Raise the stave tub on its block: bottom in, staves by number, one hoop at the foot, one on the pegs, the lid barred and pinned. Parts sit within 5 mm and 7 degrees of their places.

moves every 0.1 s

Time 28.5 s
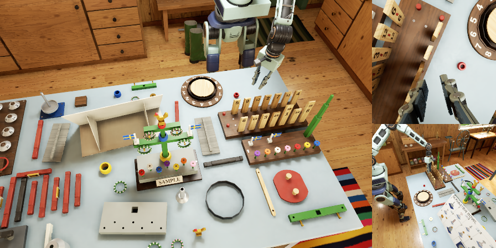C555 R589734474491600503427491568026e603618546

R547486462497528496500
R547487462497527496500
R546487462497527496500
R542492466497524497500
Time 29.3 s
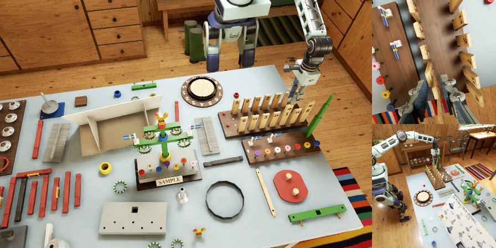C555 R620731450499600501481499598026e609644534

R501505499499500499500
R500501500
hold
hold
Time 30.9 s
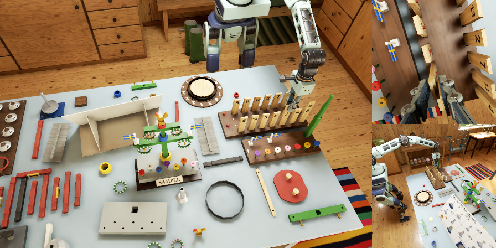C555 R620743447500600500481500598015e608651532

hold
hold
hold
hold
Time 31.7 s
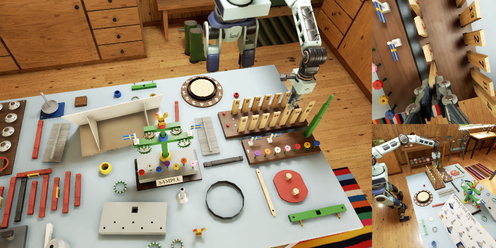C555 R620739447501600500481500598009e608650532

R500457500
R499446500
R497442501500499501500
R492442504501497501500
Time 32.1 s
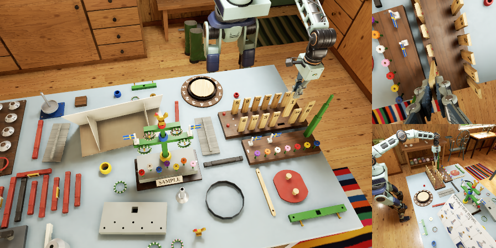C555 R620718447500600499480501598009e606641534

R484446508501495500500
R471457514500490500500e494462515
R459470519500485500500e493457521
R451486522501482500500
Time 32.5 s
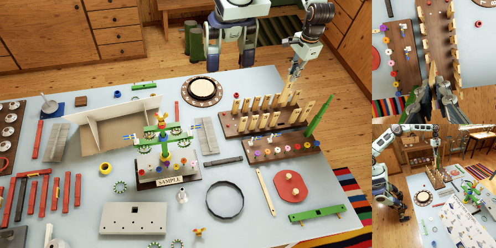C555 R608698453500600499466501594009e602626541

R447500523501481501500
R445509524501481501500
R447512525500481501500
R447513524500481500500
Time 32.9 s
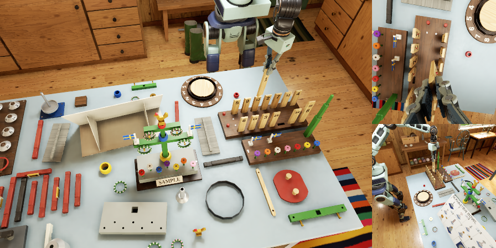C555 R584701463500600500441501581009e595612549

R447512524501481500500
R446513524501481501500
R447513524500481501500
R447512524500481501500
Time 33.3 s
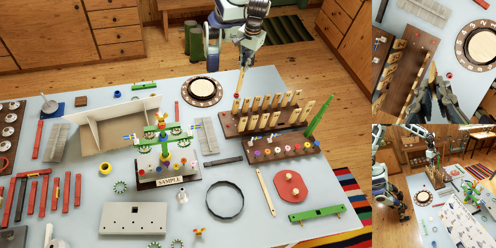C555 R561707474500600500420500560009e584606553

R447512524501481500500
R447513524501480500500
R447512523500481500500
R447512524500481500500
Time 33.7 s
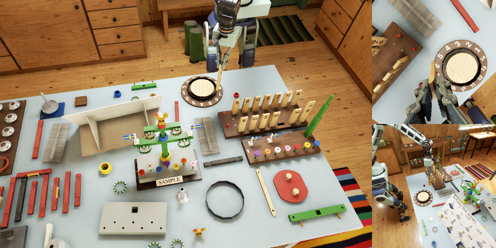C555 R538712484501600500406501535009e572603555

R447512525500481501500
R447513524500481501500e475502501
R447513524500481501500e474505500
R449514523500481500500
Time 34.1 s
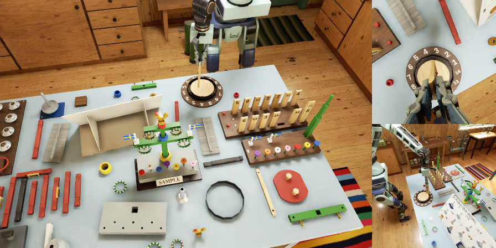C555 R514718495500600500400500507009e560604556

R455514522500482500500
R472519518500485501500
R491524514500489501500
R503522508500493500500
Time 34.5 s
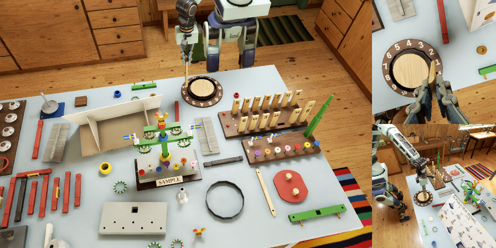C555 R502726503500600500401500484009e551607556

R507515504500497500500
R506507501
R503502500
hold
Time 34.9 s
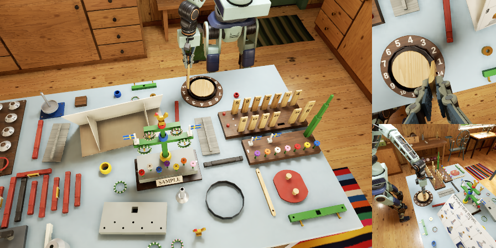C555 R504730504500600500402500481009e551607556

hold
R502503500
R505506500501500500500
R506509500
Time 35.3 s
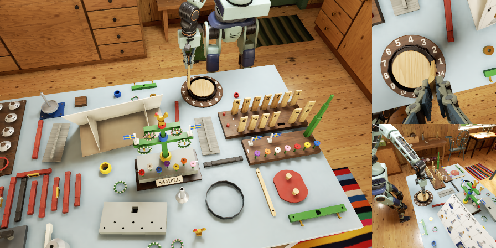C555 R504732504500600501402501481009e551608555

R505510500
R503510500
R501509500
R500511500
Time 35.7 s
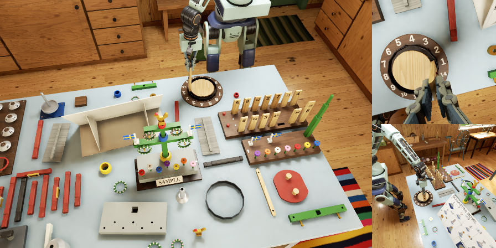C555 R506736504500600501402500481009e551609553

R500514500
R500513500
R500510500
hold
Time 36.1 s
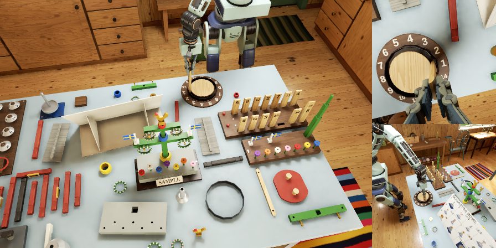C555 R506741504500600501402500481009e549612551

R500503500500500500510
R500503500501500500509
hold
hold
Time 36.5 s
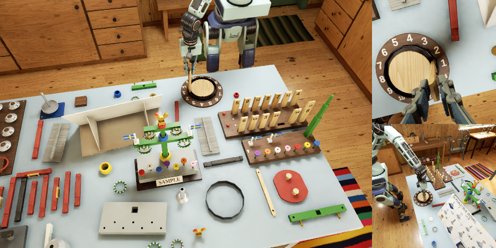C555 R506742504500600502402501481018e549613551

hold
hold
hold
R500492500500500500508
R500483500
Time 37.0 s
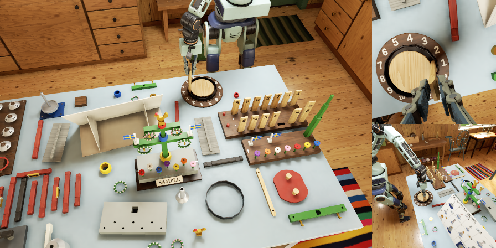C555 R506741504500600502402501481018e550612551

R501470500500501500500
R503462499500502500500
R513467496500506500500
R525481492500511500500
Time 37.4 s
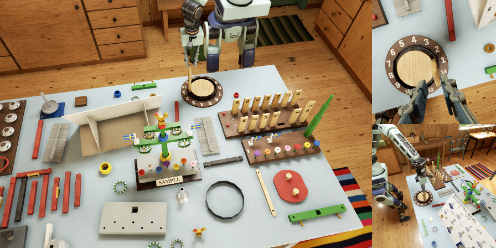C555 R508727504500600501401500486026e554605557

R540497486500518500500
R551507482500524499500
R557512480500526499500
R558512480500527500500
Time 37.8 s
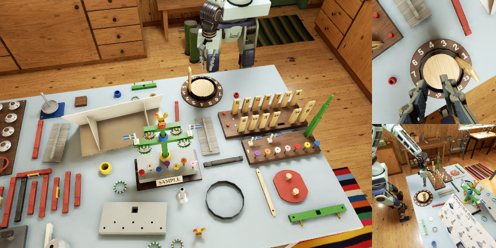C555 R529728496501600501402501518026e566604555

R559512481500527500500e538507488
R559512481500527500500
R558512480500527500500
R557512480500527499500
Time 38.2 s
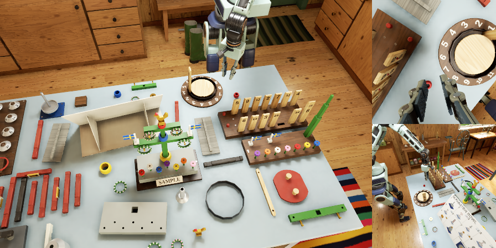C555 R554733488500600501417500556026e583608550

R558512480500528499500
R559512480500528500500
R559512481499527500500
R557512482499527500500
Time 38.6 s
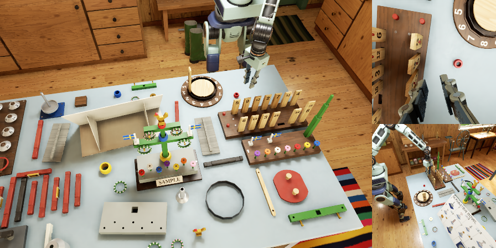C555 R580738479501600501447500585026e599616547

R552510483500525499500
R547509484500522499500
R533508488499516500500
R520506493500510501500
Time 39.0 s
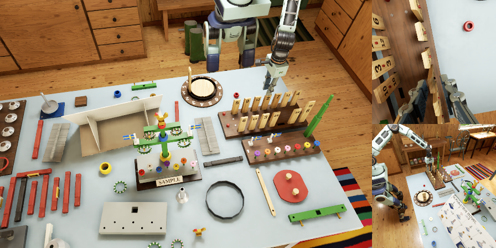C555 R600743473501600500477500597026e611624545

R508502497
hold
hold
hold
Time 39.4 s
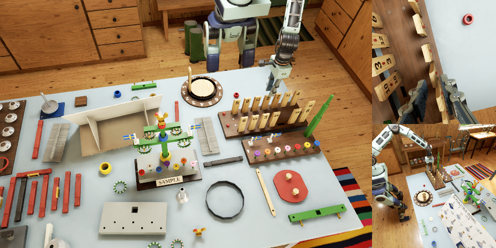C555 R602743472500600501481499598026e612626545

hold
hold
R499505500
R499511500499501500500
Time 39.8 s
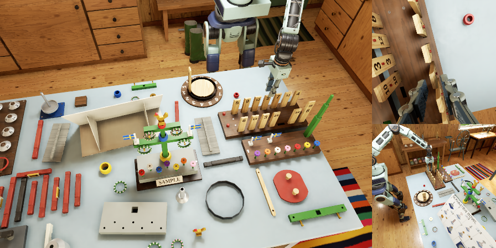C555 R602745472500600500481500598026e612626545

R500517499
R500521500
R500519500
R500513500
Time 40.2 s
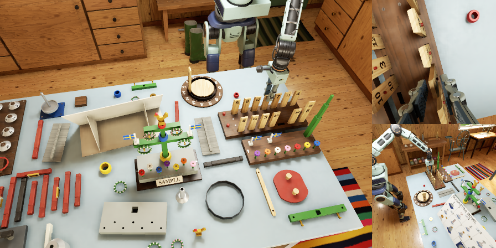C555 R602753472500600500481500598026e612630542

R500506500
hold
hold
R500500500500500500474
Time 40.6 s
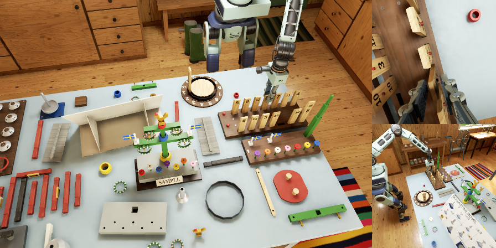C555 R602754472500600500481500598026e612631542

hold
hold
hold
hold
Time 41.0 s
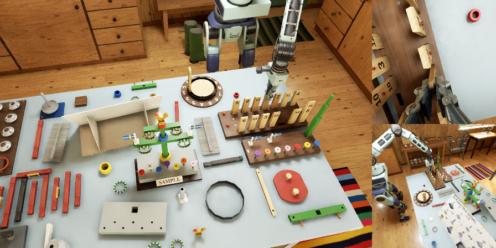C555 R602754472500600500481500598009e612631542

hold
hold
hold
R500492500
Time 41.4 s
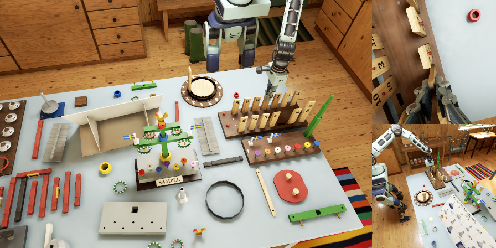C555 R602753472500600500481500598008e612631542

R500484500500499500500
R499476505500497500500
R497473512500494500500e501479515
R493480524500487500500
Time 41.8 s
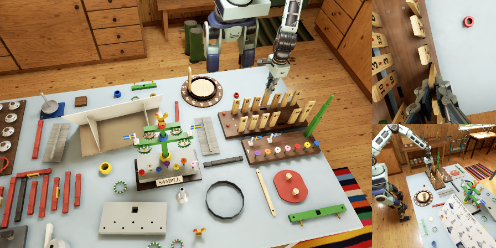C555 R601743476500600499474501597008e612624546

R486491533500479500500
R472496528501474500500
R457496517501472501500
R446496508501471501500
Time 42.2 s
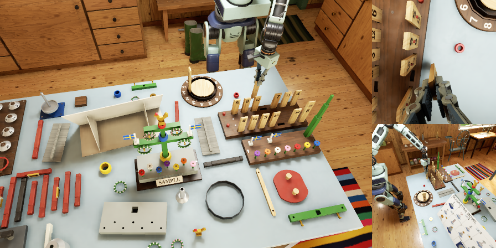C555 R586741486500600499439501579008e604614551

R441495504501470500500
R438494504501469500500
R437494504500468500500
R438495504500468501500
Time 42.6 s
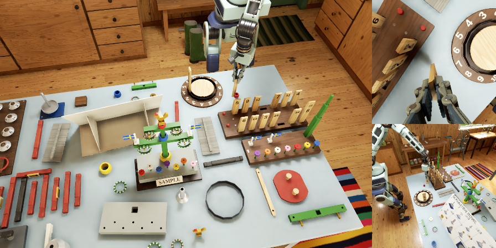C555 R560739488500600500410500543008e585610549

R438494503500469501500
R438494503500469501500
R438495504500468500500
R439495504500468500500
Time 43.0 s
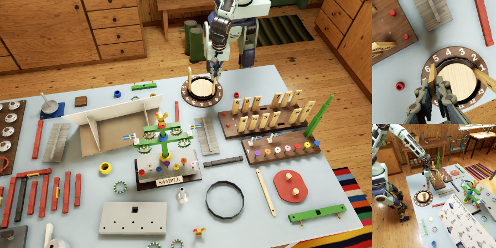C555 R533736489500600500400500496008e567610549

R439495504500469501500
R442495504499470501500
R448498505500472501500
R465507508500476500500
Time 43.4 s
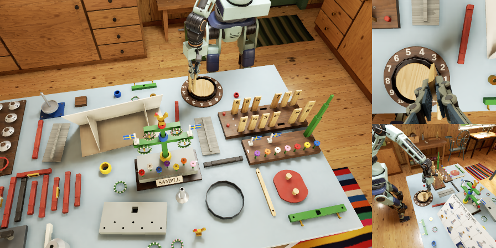C555 R509735491500600500411500454008e550613550

R483515510500481500500
R497517510500488501500
R504514508500494501500
R505508504
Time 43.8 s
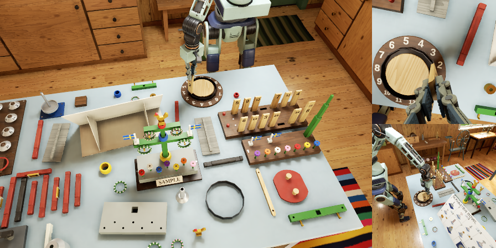C555 R508742495500600500420500441008e545615551

hold
hold
R500499500500500499500
hold
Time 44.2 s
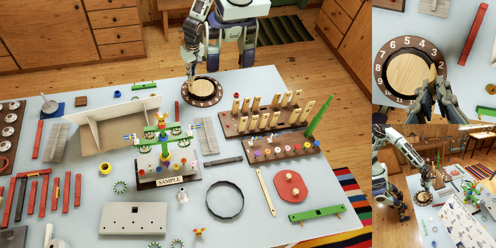C555 R508742495500600500420500441008e545615551

R500500500
hold
R501503502e504501497
R503506504e504501497
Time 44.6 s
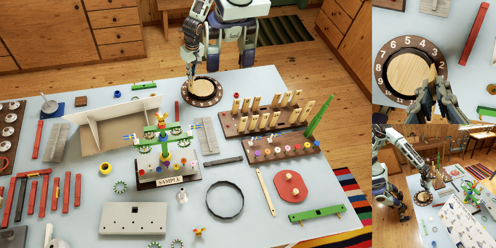C555 R508743496501600500420501441008e546615550

R503508504
R503508504501500500500
R502509503
R501510501
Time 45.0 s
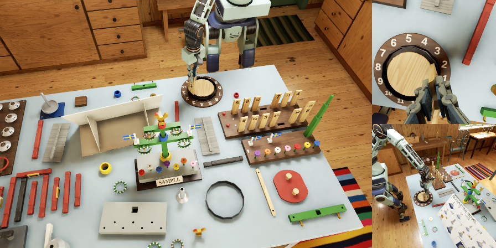C555 R509747497501600501420501441008e546616549

R500512500
R499513500
R500512500
R500510500
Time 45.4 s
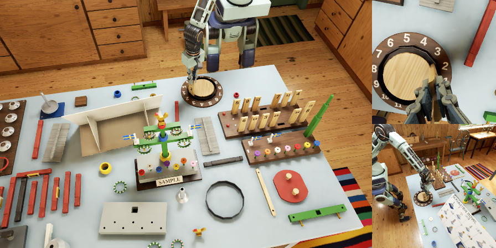C555 R509752497501600501420501441008e545619547

R500505500
R500502500500500500510
R500502500500500500509
hold
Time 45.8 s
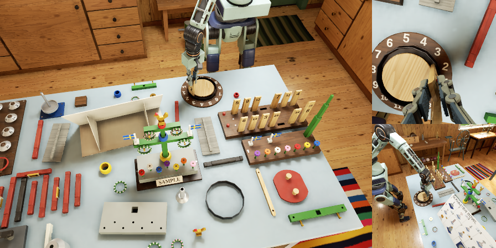C555 R509753497501600501420501440018e544620547

hold
hold
R500500500
hold
